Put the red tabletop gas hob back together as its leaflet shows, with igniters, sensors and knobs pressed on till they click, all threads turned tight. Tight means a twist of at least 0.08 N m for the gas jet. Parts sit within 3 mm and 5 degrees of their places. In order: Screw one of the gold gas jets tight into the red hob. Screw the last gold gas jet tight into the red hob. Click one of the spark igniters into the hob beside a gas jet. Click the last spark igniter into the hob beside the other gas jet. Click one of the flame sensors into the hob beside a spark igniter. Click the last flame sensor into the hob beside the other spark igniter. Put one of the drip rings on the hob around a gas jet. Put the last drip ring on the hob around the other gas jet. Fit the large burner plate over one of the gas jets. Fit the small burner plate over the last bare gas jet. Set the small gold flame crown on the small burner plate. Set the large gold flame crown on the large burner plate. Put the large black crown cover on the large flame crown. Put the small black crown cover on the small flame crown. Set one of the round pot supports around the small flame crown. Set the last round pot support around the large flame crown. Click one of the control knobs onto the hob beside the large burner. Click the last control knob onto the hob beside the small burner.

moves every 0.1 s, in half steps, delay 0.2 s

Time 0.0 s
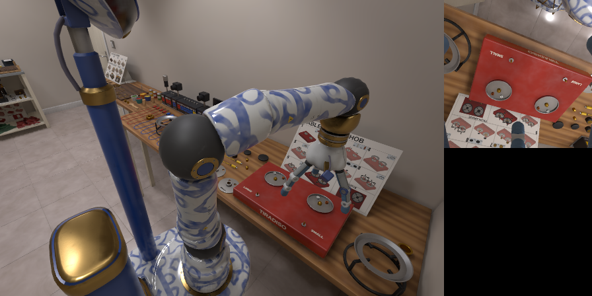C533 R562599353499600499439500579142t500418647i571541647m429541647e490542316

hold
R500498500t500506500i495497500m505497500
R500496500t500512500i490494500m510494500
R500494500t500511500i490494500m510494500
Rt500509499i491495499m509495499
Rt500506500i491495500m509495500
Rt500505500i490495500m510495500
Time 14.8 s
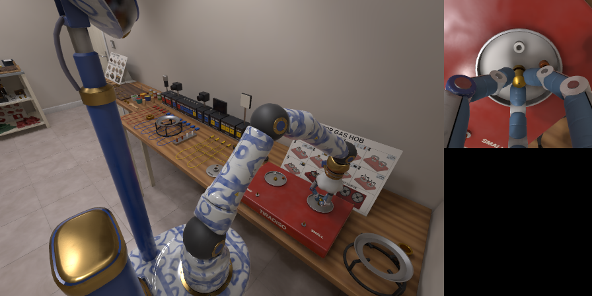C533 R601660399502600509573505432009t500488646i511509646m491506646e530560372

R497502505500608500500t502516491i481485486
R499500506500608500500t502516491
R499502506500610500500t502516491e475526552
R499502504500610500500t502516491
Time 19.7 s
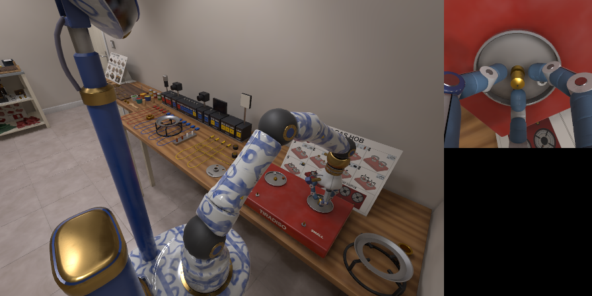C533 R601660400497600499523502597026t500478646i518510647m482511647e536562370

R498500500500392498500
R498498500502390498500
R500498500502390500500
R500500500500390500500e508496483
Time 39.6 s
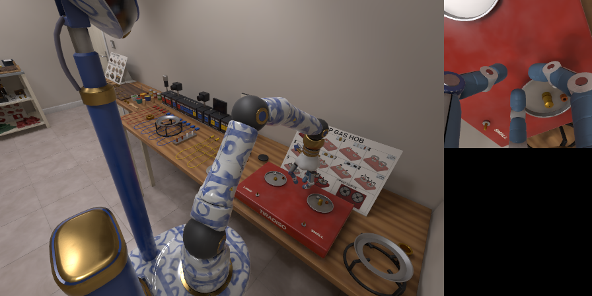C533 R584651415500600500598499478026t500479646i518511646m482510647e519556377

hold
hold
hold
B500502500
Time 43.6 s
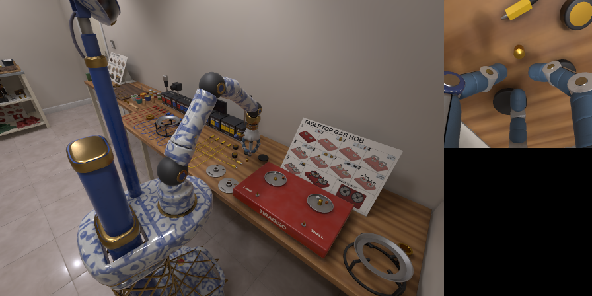C533 R541666491500600500514500599026t500479646i518511646m482510647e492559442

R479510493
R481522495
R494534497
R500542500
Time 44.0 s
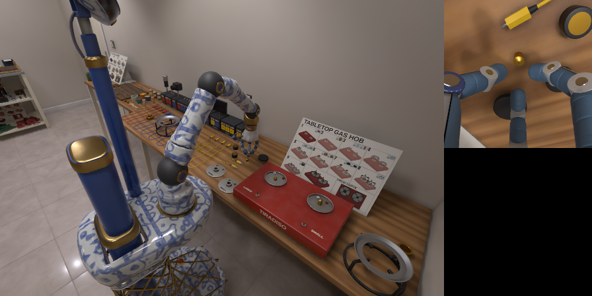C533 R538667490500600500515500599026t500479646i518511646m482510647e492558442

R500540500
R500530500
R500520500
R500510500
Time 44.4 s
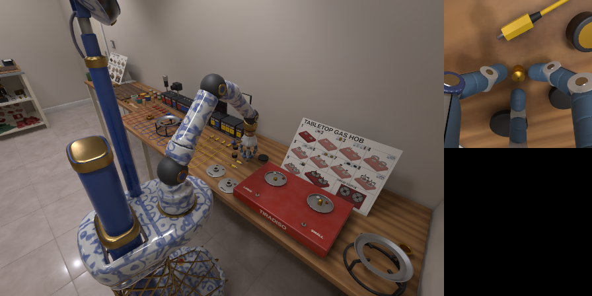C533 R538676490500600500515500599026t500479646i518511646m482510647e493561444

hold
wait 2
Rt500504500i496498500m505497500
hold
Rt500504501i496498500m505497500
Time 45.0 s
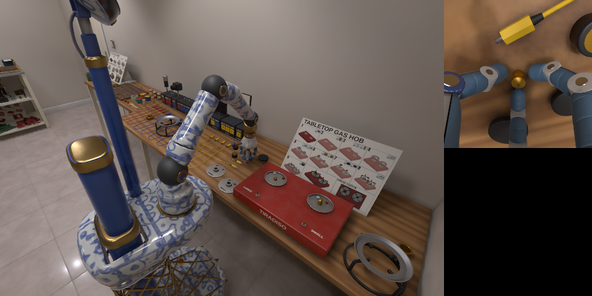C533 R538678490500600500515500599026t500479646i518511646m482510647e494562445

Rt500504501i496497500m505497500
Rt500505500i496497500m505497500
Rt500506500i496497500m505497500
Rt500502499i499500499m502499499
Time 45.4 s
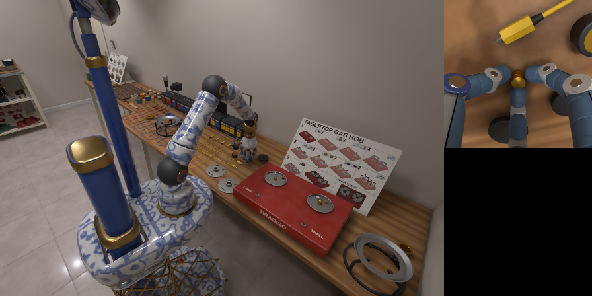C533 R538678490500600500515500599016t500483647i514508647m487507647e494562445

Rt500507496i491495495m509495494
Rt500512493i484491490m516490489
Rt500516491i479488486m521488485
Rm520488486
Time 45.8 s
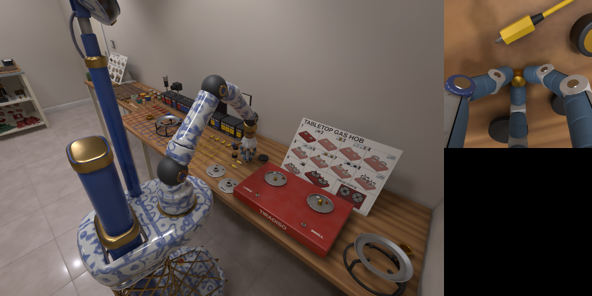C533 R538678490500600500515500599011t500486647i513507647m490506647e494562445

Ri480489487
Rm520489487
hold
hold
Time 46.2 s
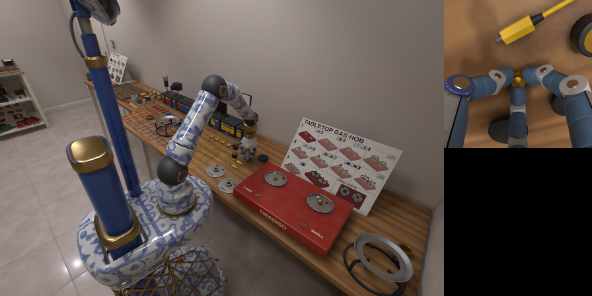C533 R538678490500600500515500599009t500487646i512507646m490505646e494562445

R500480498
R500460498500496500500
R501444494500486500500
R505440489500472500500
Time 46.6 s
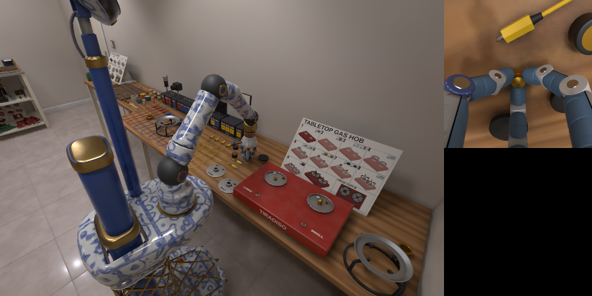C533 R538675490500600500515500599009t500487646i512507646m491506646e494561445

R509436481500452500500
R514434468498434500500
R521438451498426500500
R527448436498426500500
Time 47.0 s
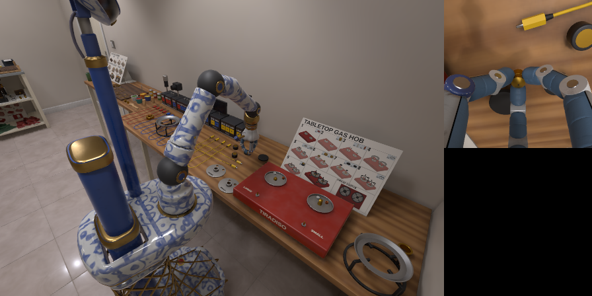C533 R539662487500600500488500599009t500487646i512507646m491506646e492556438

R532462425500426500500
R533476419498426500500
R535486416498426500500
R537494416498426498500
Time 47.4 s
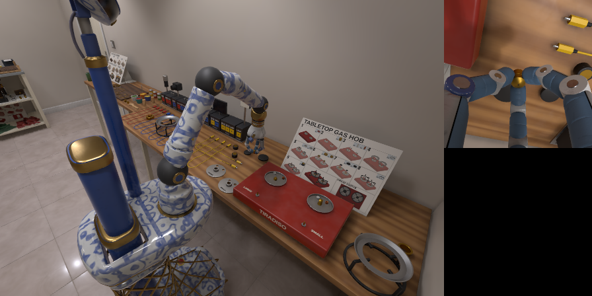C533 R545652473500600501439499579009t500487646i512507646m491506646e491551427

R537498416498424498500
R535500416498424500500
R534502423498426500500
R531506431498426500500
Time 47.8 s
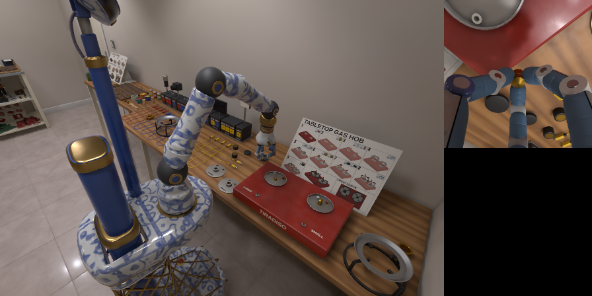C533 R552651456500600500406500535009t500487646i512507646m491506646e492549417

R526508440498426498500
R521508449498428498500
R513510462498444500500e516506468
R509512477500462500500e524510454
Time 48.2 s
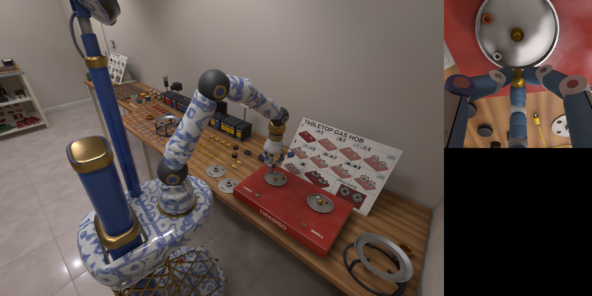C533 R559653442500600500401500483009t500487646i512507646m491505646e495549410

R506510487500480500500e519508463
R505506491e509504481
hold
hold
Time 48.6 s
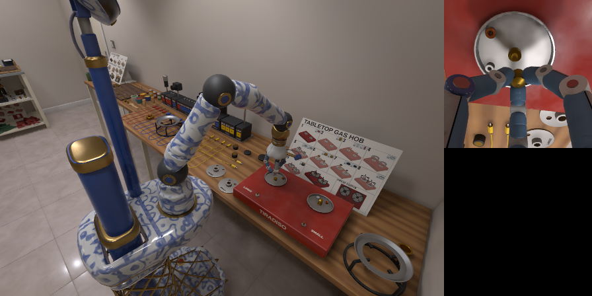C533 R560655437500600500409500459009t500487646i512507646m491505646e499550403

hold
R512502498
R522506495
R516512496
R506514499i481488487m520490487e513508490
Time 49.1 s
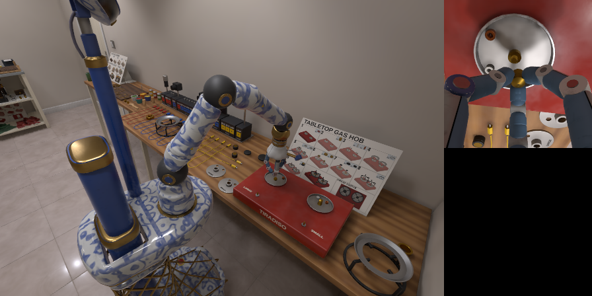C533 R561655437500600500409500459009t500487646i512507646m491505646e500551402

R500514500e512508486
R500514500e511506488
R500512500e509506491
R500508500e507504491
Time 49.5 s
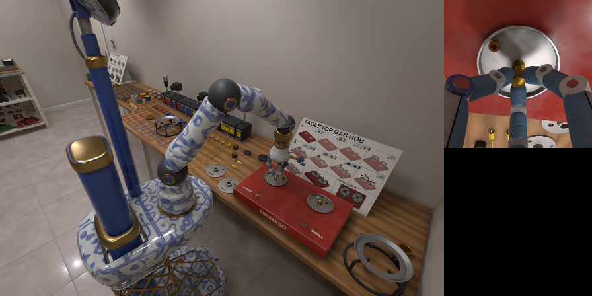C533 R563658437500600500409500459009t500487646i512507646m491506646e503553401

R500504500e505504491
R500502500e505504491
hold
hold
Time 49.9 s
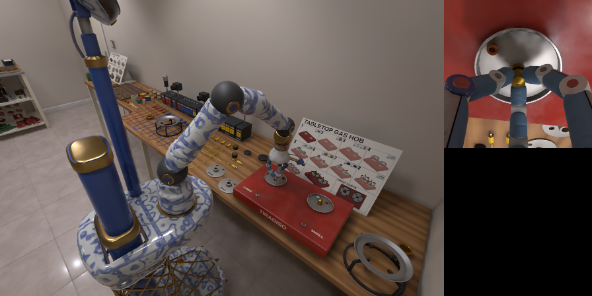C533 R563660437500600500409500459009t500487646i512506646m491506646e505554399

R500502500500544500500
R502502500502588500500
R502502500502608500500
R502500500500610500500i479490487m518489488
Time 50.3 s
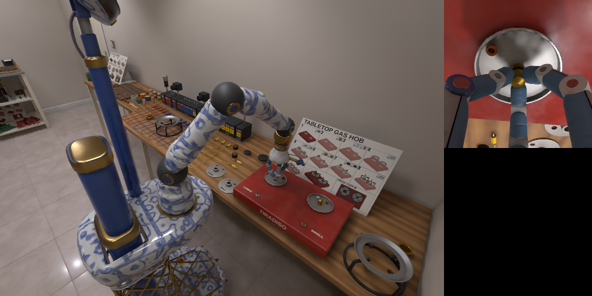C533 R563660437500600500405500470009t500487646i512506646m491506646e505554399

R500500500500610500500
R500500500502610500500
R500500500502610500500
R500500500500610500500
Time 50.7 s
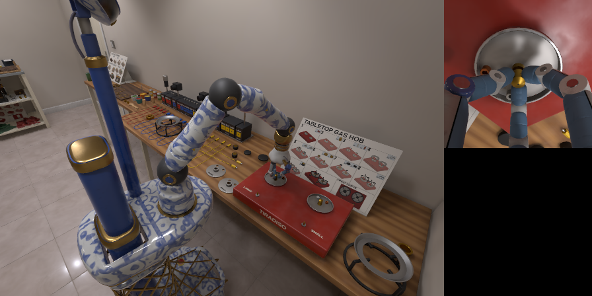C533 R564660437500600500411500546009t500487646i512506646m491506646e503553404

R500500500500610500500
R500500500502610502500
R500500500502608502500
R500500500500608500500
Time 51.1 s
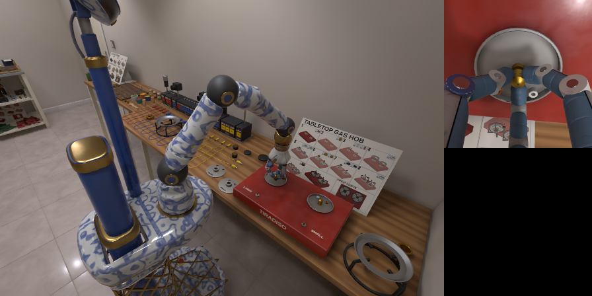C533 R564660437500600500462500593009t500487646i512506646m491506646e501552409

R498500500500610500500
R498500500502610500500
R498500500502610500500t501515492m518488488
R498500500502610500500
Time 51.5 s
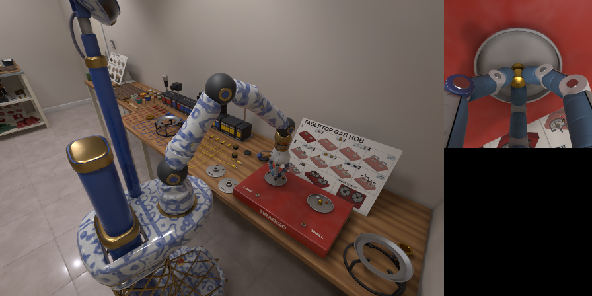C533 R564660436500600500549500587009t500487646i512506646m491506646e500552413

R498500500502610500500
R498500500502608502500
R498500502502608502500
R498500502500610500500
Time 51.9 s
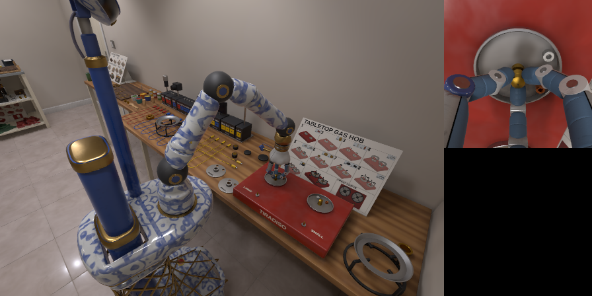C533 R564660436500600500597500526009t500487646i511507646m490506646e498552417

R498500502500610500500
R498502502502608500500
R498502502502608500500
R498500502502610500500
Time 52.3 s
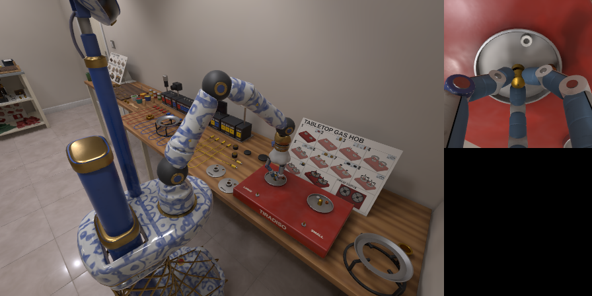C533 R564660436500600500586500449009t500487646i511507646m490505646e497552422

R498500502502610500500
R498502502502608500500
R499502504500608502500
R500500502500610502500m520489487
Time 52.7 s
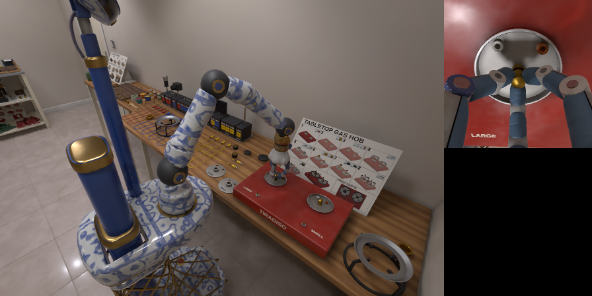C533 R563660436500600500524500403009t500487646i511507646m490505646e495553426

R500502502500610500500
R500502502502610500500
R500502502502610500500
R500502502500610500500
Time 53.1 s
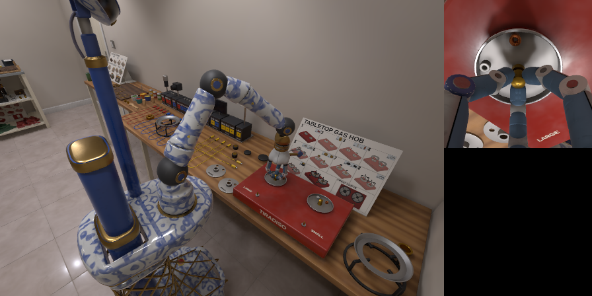C533 R563660436500600500447500415009t500487646i511507646m491506646e494554432

R500502502500608502500
R498502502500602502500e490530560
R500502502500564500500e490528556
R498500502500524500500
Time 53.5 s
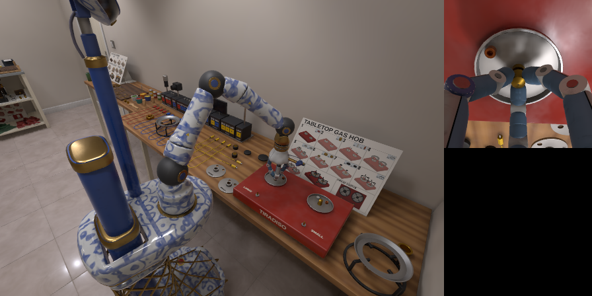C533 R564660436500600500402500478009t500487646i512507646m491506646e493557438

hold
hold
Rt500511494i484492490m514492491
R500502502t500504498i494497497m505497497
